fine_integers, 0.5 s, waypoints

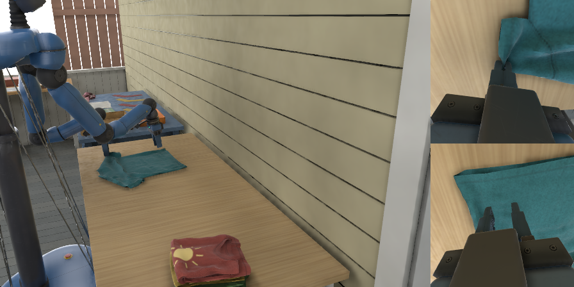R 599 -46 77, 13 -2 -99, -11 -99 1, 32. L 369 129 26, 6 -3 -100, -49 -87 0, 4. Base. Camera -267 -1845 753, 54 78 -33, 82 -58 -3
59922,-4580,7671,31141,-1744,2075,3222,36921,12913,2561,30233,-7905,995,390,0,0,0

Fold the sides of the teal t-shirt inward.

65936,2100,5578,31162,-2021,1925,3222,36930,12926,2552,30216,-7925,989,156,-6,-2,-1
